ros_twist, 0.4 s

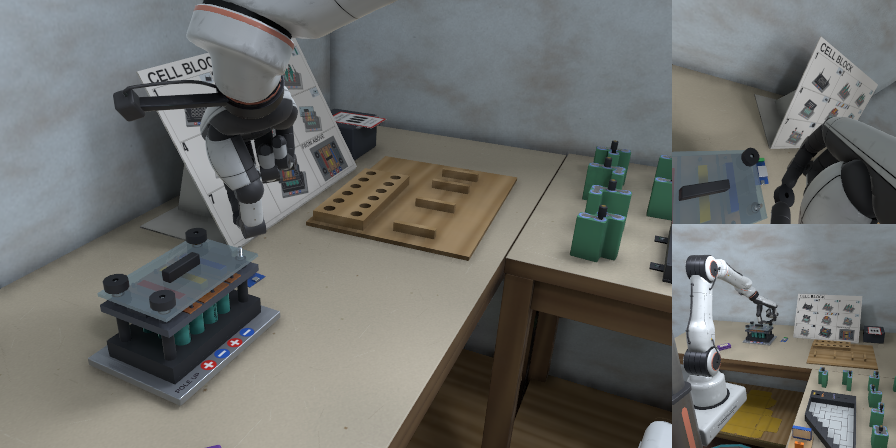R 648 -10 134, -6 -10 -99, 79 -62 2, 9, tips 25 45 154, 25 87 157, 9 64 89, -15 61 79, -31 60 72. Base. Camera 173 497 469, 51 -74 -44, -83 -56 0

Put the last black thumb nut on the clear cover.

twist: {linear: {x: -0.001, y: 0.028, z: -0.045}, angular: {x: 0.01, y: 0.00, z: -0.03}}
gripper: {position: 0.000}
thumb: {thumb_x: -0.002, thumb_y: -0.004, thumb_z: 0.004}
index: {index_x: -0.002, index_y: 0.005, index_z: 0.004}
middle: {middle_x: 0.000, middle_y: 0.000, middle_z: -0.003}
ring: {ring_x: 0.000, ring_y: 0.000, ring_z: 0.000}
little: {little_x: 0.000, little_y: 0.000, little_z: 0.000}
cmd_vel: {linear: {x: 0.000, y: 0.000}, angular: {z: 0.000}}
